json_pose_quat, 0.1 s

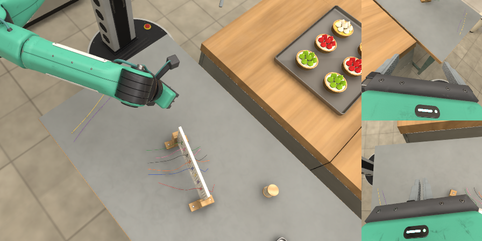R 624 -324 138, -2 58 -82, 100 6 1, 8. L 451 26 135, 39 -65 -65, -84 -54 4, 110. Camera 883 -610 828, -22 32 -92, 72 70 7
{"right": {"position": [0.624, -0.324, 0.138], "rotation": [0.217, -0.653, -0.694, -0.211], "gripper": 0.008}, "left": {"position": [0.451, 0.026, 0.135], "rotation": [0.214, 0.803, -0.427, 0.356], "gripper": 0.110}}

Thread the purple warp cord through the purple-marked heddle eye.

{"right": {"position": [0.578, -0.346, 0.128], "rotation": [0.244, -0.632, -0.704, -0.215], "gripper": 0.009}, "left": {"rotation": [0.214, 0.803, -0.426, 0.357]}}
